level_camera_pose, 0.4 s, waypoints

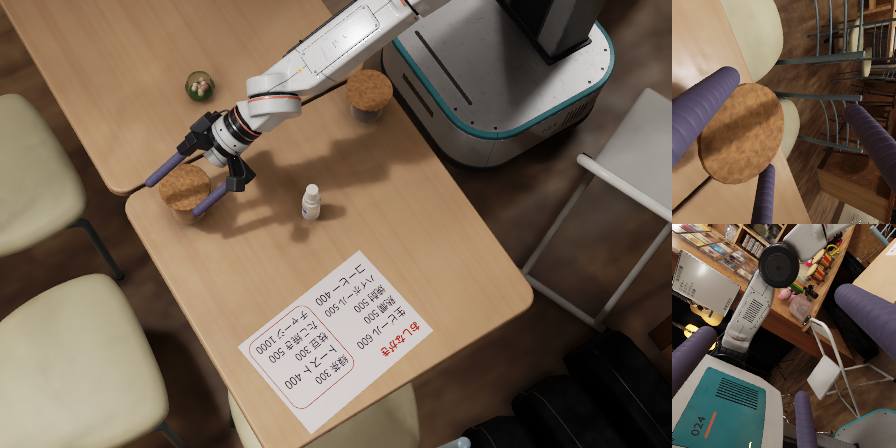R 98 1269 1296, 60 7 -80, -80 14 -59, 116. L -197 1567 733, -70 62 -37, -54 -79 -29, 103. Camera 2398, 5 92 39, 100 -5 0
R524817574560507420420514441116 L451892433430562463446421471103

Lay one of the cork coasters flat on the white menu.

L451886433430562463445421471099
